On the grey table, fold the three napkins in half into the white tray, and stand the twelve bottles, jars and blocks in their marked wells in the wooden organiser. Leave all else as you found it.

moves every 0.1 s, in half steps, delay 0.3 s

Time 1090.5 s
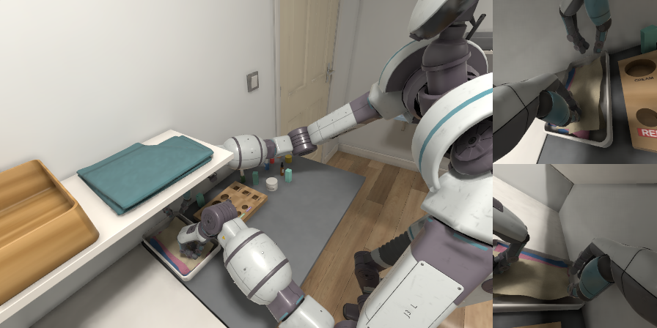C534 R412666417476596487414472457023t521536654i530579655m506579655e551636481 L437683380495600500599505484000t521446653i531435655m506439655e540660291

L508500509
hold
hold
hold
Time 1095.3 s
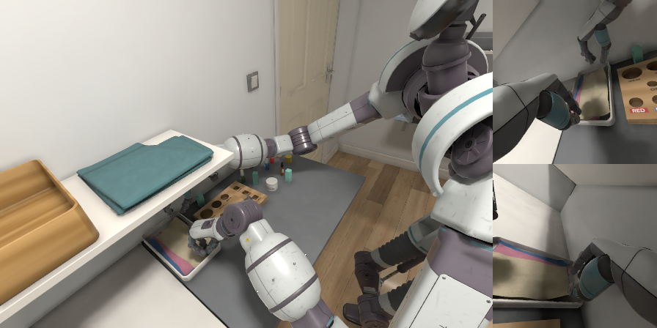C534 R414666419475596489416473452023t521536654i530580655m506580655e552635483 L448668371483598504596518478000t520450653i530433655m506435654e548657275

R523498526514484503500t500497500i500503500m500503500 L470496497503528501500t500504500i500497500m500495500
R521498527514484503500t501501500i500500499m500499500 L470496497503528501500
R521500530514484503500t500497500i500503500m500503500 L472498496501528502500i499497500m500496500
R521500530513484502500t500501500i500501500m500499500 L473500498500528500500i499498500
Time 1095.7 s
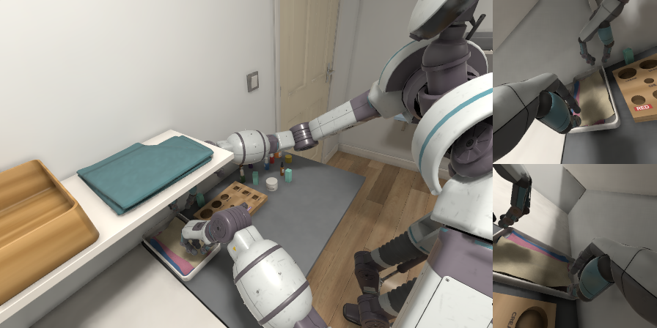C534 R418665424473596495423475441024t521536654i530580655m506580655e554633489 L442667371483598507590518461006t521455653i530429655m506430654e543651269

R519498531512484500500t500497500i500503501m500503500 L470498497502528499500t501504500i500496500m500496500
R516500530511484498500t500500499i500500501m500500499 L471500499503528501500
R517504532510486496500t500497500i500502500m500503500 L473500498503526501500t500504500i500497500m500497500
R517504532510486496500t501500500i500500499m500501500 L476502499503526501500
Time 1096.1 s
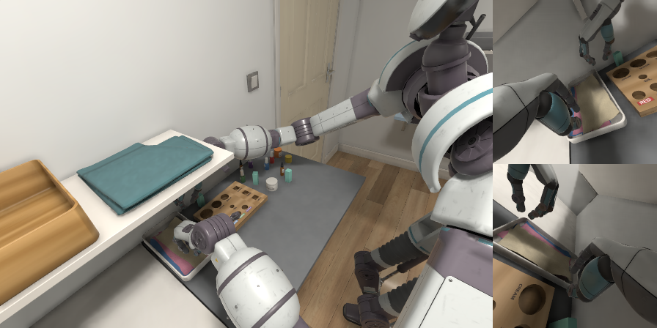C534 R423665430471596501431480431027t521534654i530582655m506582655e557630496 L436667371485598510580518443014t521459653i530425655m506425654e537644264

R517504534510486496500t500497500i500503499m500503500 L473500498503528501500t500504500i500496500m500496500
R515504535510486496500t500499500i500501500m500501500 L476504499503528501500t500502500i500497500
R513506532510488496500t500496500i500503500m500503500 L476502499501526502500t500503500i500496500m500496500
R512506530510488496500t500499500i500500501m500501500 L478502499501522502500i500498500
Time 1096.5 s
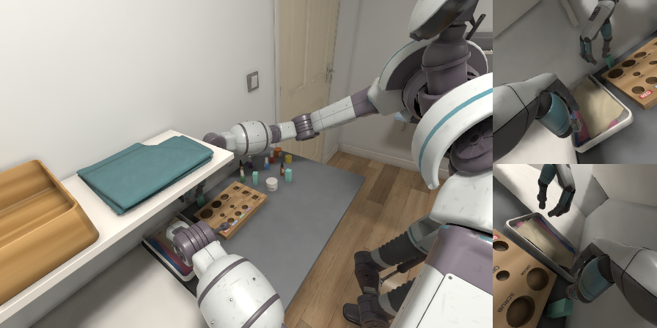C534 R426666437472596506438487422031t521533653i530584654m506584654e558627500 L431667371487598514567519428022t521463653i530421655m506421654e531637261

R511506526508490497500t500496500i500503500m500503500 L483502499502518499500t500504500i500497500m500497500
R508504521505494497500i500503500m500503500 L487502498502514499500t500507500i500494500m500494500
R505502511503496498500 L493500500500510500500t500510500i500491500m500491500
Lt500511500i500489500m500489500
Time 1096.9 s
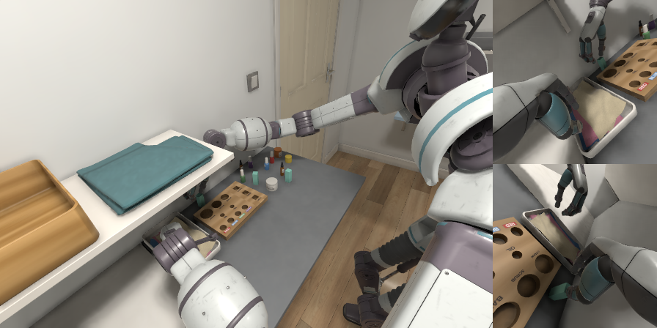C534 R429667444473596510445493417036t521530653i530586655m506587654e559624503 L426668371489598517554520418029t521466653i530417655m506417654e527634262

R500500500 Lt500511500i500489500m500489500
L500502500t500511500i500489500m500489500
Lt500511500i500490500m500490500
R500500500
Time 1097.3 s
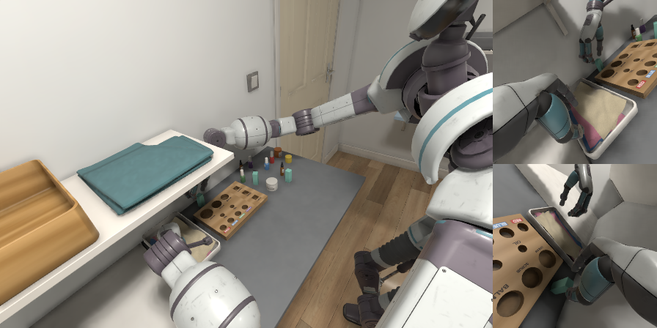C534 R430667445474596511447495416041t521527653i530589655m506589654e559623504 L426668371490598518550521416054t521479653i530405655m505405654e525633263

hold
hold
R501506502m500499500
R501512502t500501500i500499500
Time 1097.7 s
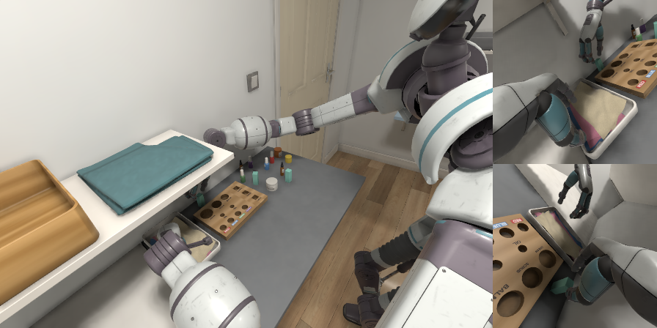C534 R430667445474596511447495416041t521527653i530589655m506589654e559623504 L425668371490598518550520416074t521489653i530395655m505395654e525633263

R503520501
R503524501m500499500
R504528502i500499500
R502526503
R502520503
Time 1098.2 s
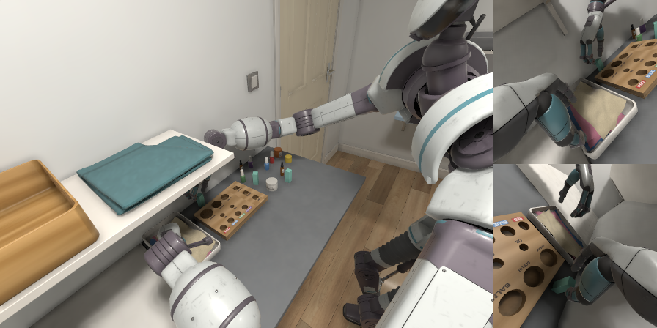C534 R430670446474596511447495416040t521528653i530588655m506588654e560625503 L425668371490598518550520416074t521490653i530395655m505395654e525633263

R501512502
hold
R500502500
hold
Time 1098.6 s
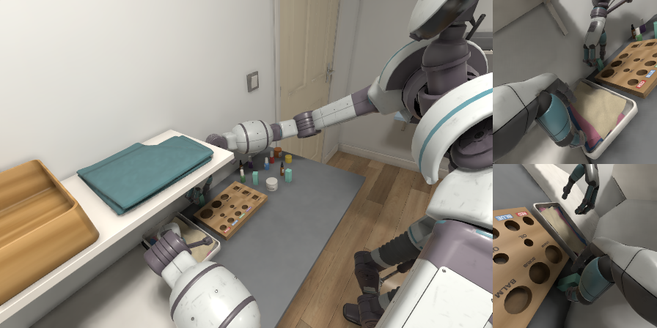C534 R430675446474596511447495416039t521528653i530587655m506587654e561626503 L425668371490598518550520416074t521490653i530395655m505395654e525633263

hold
Rt500503500i500496500m500497500
Rt500505500i500495500m500495500
Ri500495500m500495500
Rt500504500i500495500m500495500
Rt500504500i500495500m500495500
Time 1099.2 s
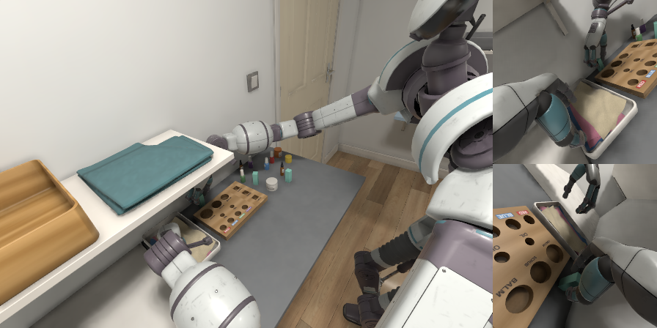C534 R430676446474596511447495416035t521530653i530585655m506586654e561626503 L425668371490598518550520416074t521490653i530395655m505395654e525633263

Rt500504500i500494500m500495500
Rt500504500i500494500m500495500
Rt500501500i500499500m501500500
Rt500505499i500498499m500500499
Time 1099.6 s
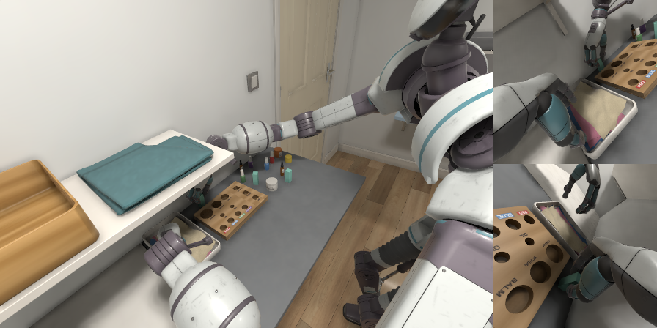C534 R430676446474596511447495416024t521535653i530579655m506579654e561626503 L425668371490598518550520416074t521490653i530395655m505395654e525633263

Rt501508498i500496498m500499499
Rt501510497i500494498m500497499
hold
Ri500493498m500496499
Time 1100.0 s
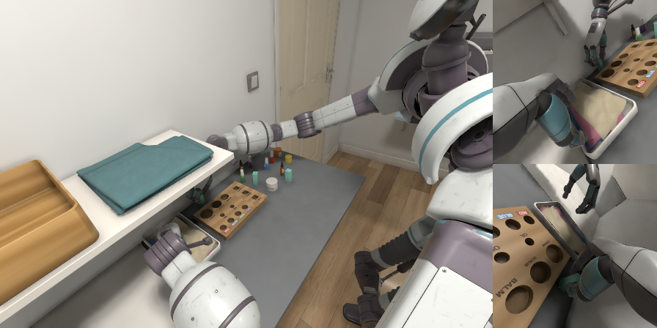C534 R430676446474596511447495416021t521536653i530577655m506578654e561626503 L426668371490598518550520416074t521490653i530395655m505395654e525633263

hold
Rm500497499
hold
hold
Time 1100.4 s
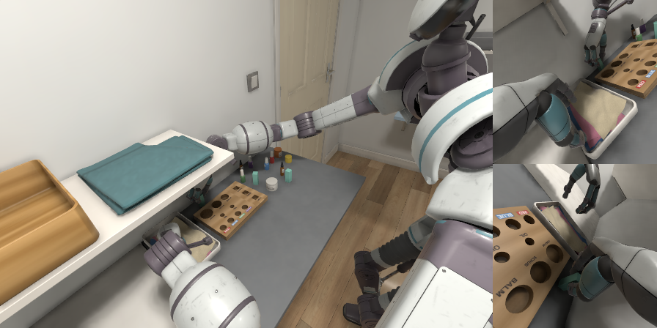C534 R430676446474596511447495416018t522538652i530576654m506577654e561626503 L426668371490598518550520416074t521490653i530395655m505395654e525633263

R500482500t500506499i499496499e498488508
R500462500t500505499m500499499
R498448501t500504499i500497499
R503452501m500499500
R510466505499502498500t501503499m500499500
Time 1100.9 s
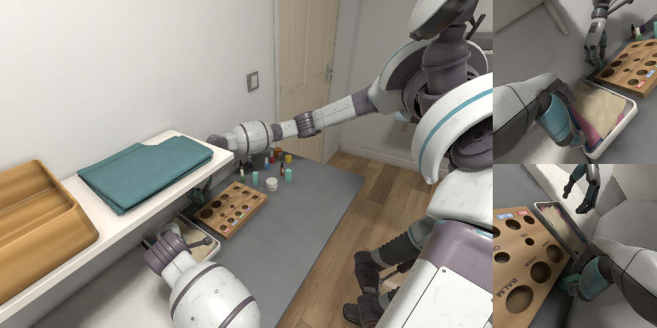C534 R430673446474596511447495416017t521538653i530575654m506576654e561624504 L425668371490598518550520416074t521490653i530395655m505395654e525633263

R522482512499504498500
R542494523500504500500i500498500
R560496533500506500500m500499500
R573496542t500504500
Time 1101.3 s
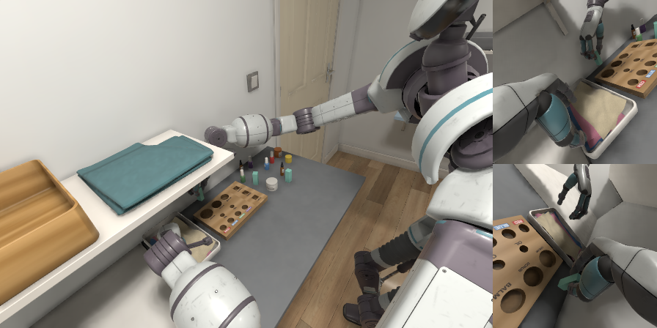C534 R432665447474596511446495416018t521537653i530575654m506577654e562622507 L425668370490598518550520416074t521490653i530395655m505395654e525633263

R578496543498504501500
R576498540499506498500i500497499
R572502533499506498500i500496499
R567504529499506498500
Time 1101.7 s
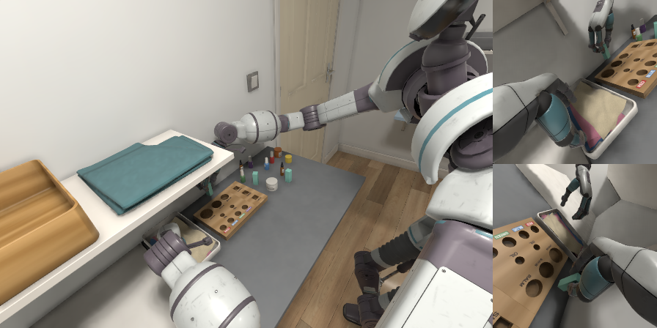C534 R445663455474596512443495418019t522537653i530576655m506577654e576622517 L426668371490598518550521416074t521490653i530395655m505395654e525633263

R565510526499506498500e563486534
R559512523
R552514520500504500500
R542514514
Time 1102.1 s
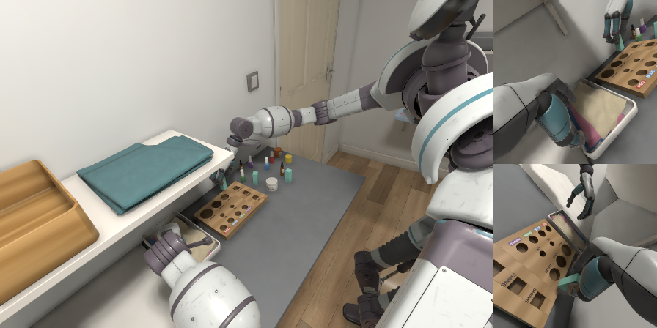C534 R460664461475596512439494421019t521537653i530575655m506577654e591620525 L425668371490598518550521416074t521490653i530395655m505395654e525633263

R527508509500502500500
R515504505
hold
hold
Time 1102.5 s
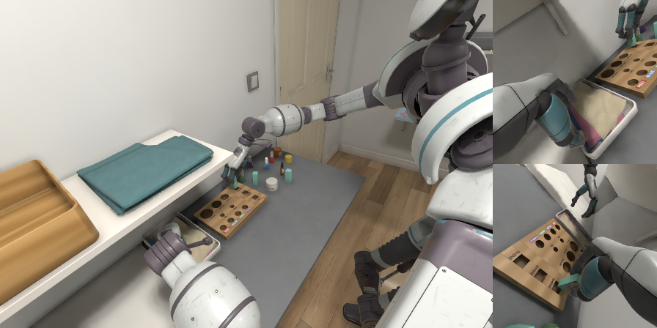C534 R470667465475596513437494422019t521537653i530575655m506577654e600618528 L426668371490598518550521416074t521490653i530395655m505395654e525633263

hold
R497506499500504500500
R496508500500506500500
R497506499
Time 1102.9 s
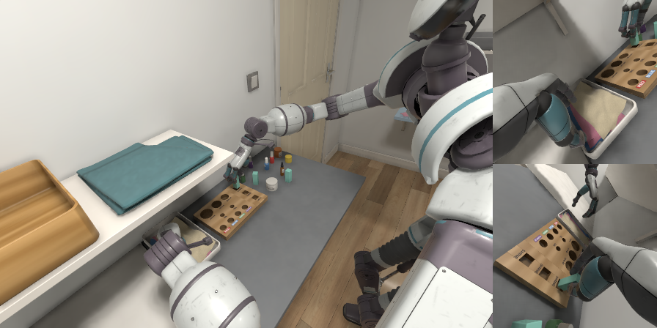C534 R471667466475596513437494423019t521537653i530575655m506577654e601618529 L425668371490598518550520416074t521490653i530395655m505395654e525633263

R497502499
hold
hold
hold
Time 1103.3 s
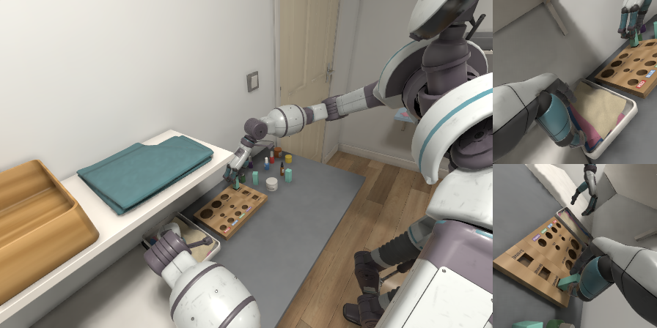C534 R471668466476596514435494424019t521537653i530575655m506577654e600619528 L425668371490598518550520416074t521490653i530395655m505395654e525633263

R502502499
hold
R502506499
R500508500
R500512500
R500512500t501505499i499497499
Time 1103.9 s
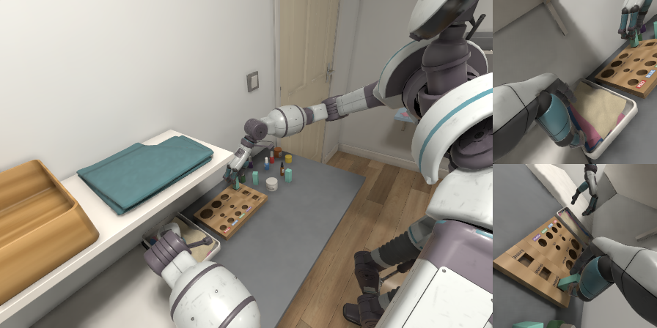C534 R471669465476596514435494424019t521537653i530575655m506577654e601619528 L425668371490598518550520416074t521490653i530395655m505395654e525633263

R500512500
R500510500
R500510500
R500510500
